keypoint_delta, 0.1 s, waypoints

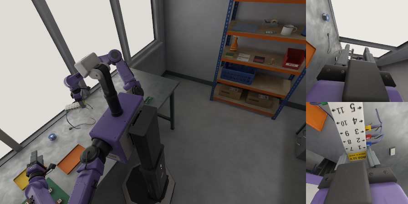R -604 806 869, 0 100 0, -29 0 96, 55. L -746 801 455, -47 0 88, 0 -100 0, 45. Base. Camera 1074, -7 69 72, 100 10 0

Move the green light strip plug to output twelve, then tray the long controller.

R480500410505500513495500488 L500499500 B500500500
